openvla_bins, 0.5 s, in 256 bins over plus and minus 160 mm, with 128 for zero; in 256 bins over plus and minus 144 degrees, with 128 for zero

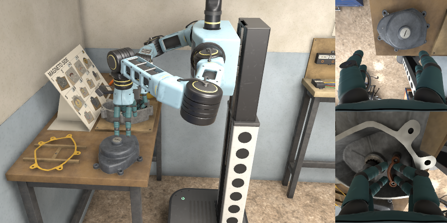R -146 -18 1341, -18 88 45, 97 9 21, 9, tips 19 -13 130, 19 12 129, -19 14 131, -19 -15 131. L -139 38 990, 0 88 47, 6 -47 88, 112, tips 19 66 131, 19 -66 131, -19 -66 131, -19 66 131. Base. Camera 1520, 0 -88 -47

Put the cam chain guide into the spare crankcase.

128 106 116 128 128 128 33 128 127 128 128 126 128 128 130 128 128 128 128 128 128 128 128 128 128 255 128 128 128 128 128 128 128 128 128 128 128 128 128 128 128
